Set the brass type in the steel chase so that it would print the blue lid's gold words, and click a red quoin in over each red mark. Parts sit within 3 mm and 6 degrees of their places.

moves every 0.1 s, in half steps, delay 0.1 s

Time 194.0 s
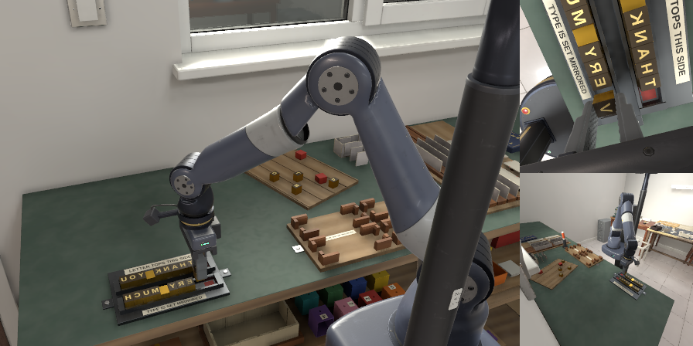C531 R471671438500600500463500593023e532557417

hold
R501510498
R501520498
R501524498
R501520498500500500500
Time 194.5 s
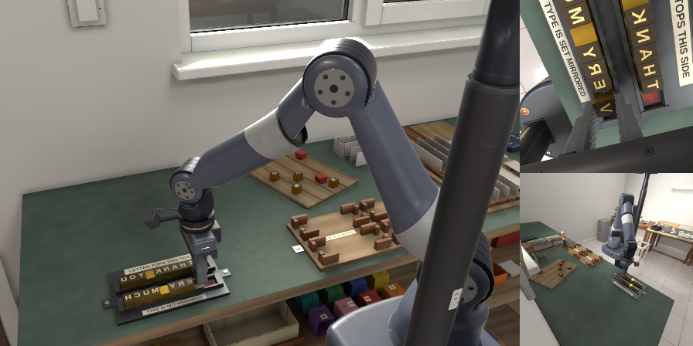C531 R471674438501600500463500593023e530558418

R501516498
R501510498
R498504499
R497500498
hold
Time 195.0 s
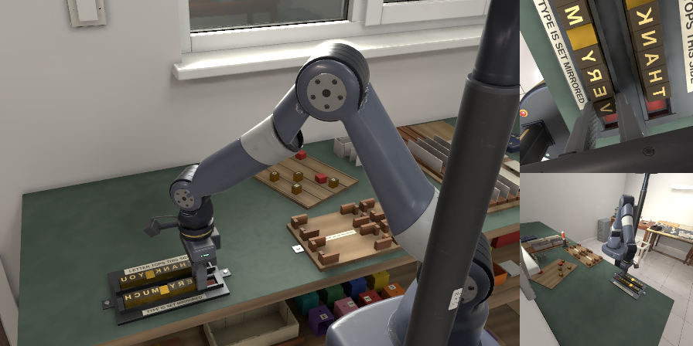C531 R471678437501600500463501593023e528560418

R500498500500500500510
R502498501500500500508
hold
hold
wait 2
R501482498
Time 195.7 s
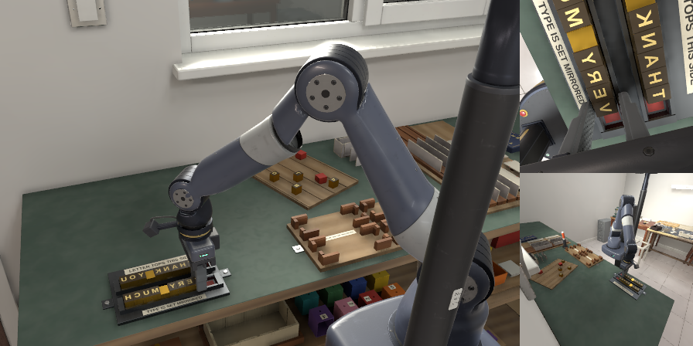C531 R471678437501600500463501593031e528561418

R503464502
R512444525500504500500
R526438552499508502500
R539454583499514504500
R550480607498520506500
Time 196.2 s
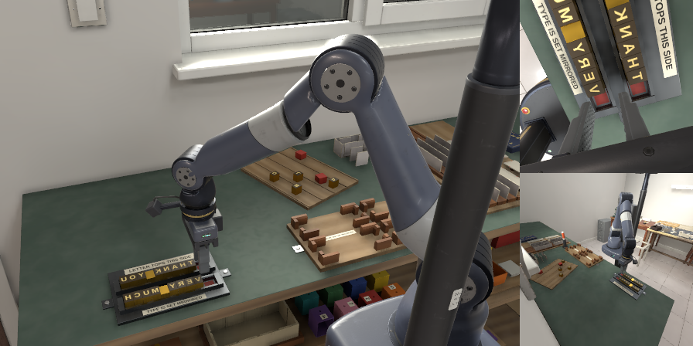C531 R473667443500600499465501594031e534556419

R555496617498522506500
R556498620498526506500
R556498620499530509500
R556498620501530510500
R557500618501532510500
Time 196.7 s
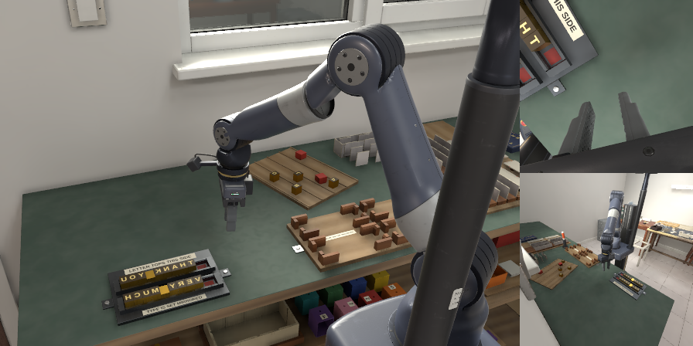C531 R487665474493600498488501599031e543556432

R557500618501534510500
R555498617503534509500
R555498617503536509500
R557498618505536510500
R555500617505536510500
